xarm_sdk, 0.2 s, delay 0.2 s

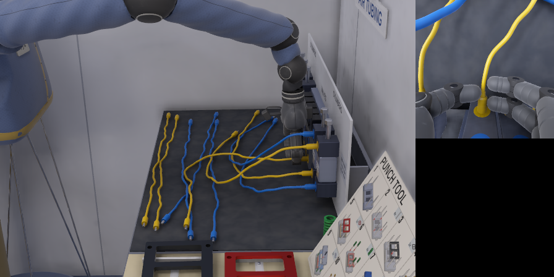R 929 -196 54, 6 -1 -100, 1 100 -1, 8, tips 0 -16 158, 15 12 159, -15 15 159. Base. Camera 774 -1792 821, -5 91 -40, 100 4 -3
arm.set_servo_cartesian([929.4, -196.3, 54.0, -179.7, 3.3, 179.6])
arm.set_gripper_position(42)
arm.move_thumb(0.0, -16.5, 158.4)
arm.move_index(15.2, 12.5, 159.5)
arm.move_middle(-15.2, 14.6, 159.1)
base.move(0.0, 0.0, 0.0)

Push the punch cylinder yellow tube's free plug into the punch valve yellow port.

arm.set_servo_cartesian([911.6, -180.0, 77.0, -179.6, 3.2, 179.6])
arm.set_gripper_position(119)
arm.move_thumb(0.0, -22.8, 158.5)
arm.move_index(15.2, 21.5, 159.8)
arm.move_middle(-15.2, 21.3, 159.8)
